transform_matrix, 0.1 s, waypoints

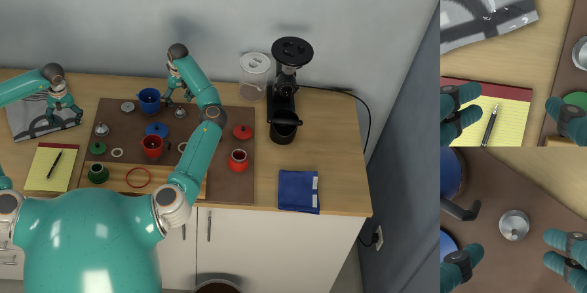R 654 -268 87, 0 -1 -100, 50 -87 1, 53, tips 0 -35 145, 12 35 146, -12 34 147. L 537 140 108, -1 0 -100, -1 -100 0, 56, tips 0 37 145, 12 -36 146, -12 -36 147. Base. Camera -746 -262 1551, 62 -8 -78, -7 -100 4
right matrix: 0.868 0.496 0.005 0.654 0.496 -0.868 -0.008 -0.268 0.000 0.010 -1.000 0.087; gripper: 0.053; thumb: 0.000 -0.035 0.145; index: 0.012 0.035 0.146; middle: -0.012 0.034 0.147
left matrix: 1.000 -0.010 -0.007 0.537 -0.010 -1.000 0.002 0.140 -0.007 -0.002 -1.000 0.108; gripper: 0.056; thumb: 0.000 0.037 0.145; index: 0.012 -0.036 0.146; middle: -0.012 -0.036 0.147
base: 0.000 0.000 0.000

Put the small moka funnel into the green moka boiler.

right matrix: 0.868 0.496 0.007 0.654 0.496 -0.868 -0.007 -0.268 0.002 0.009 -1.000 0.066; gripper: 0.048; thumb: 0.000 -0.033 0.145; index: 0.012 0.032 0.146; middle: -0.012 0.032 0.146
left matrix: 1.000 -0.023 -0.005 0.538 -0.023 -1.000 0.008 0.140 -0.005 -0.008 -1.000 0.108; gripper: 0.057; thumb: 0.000 0.038 0.145; index: 0.012 -0.037 0.147
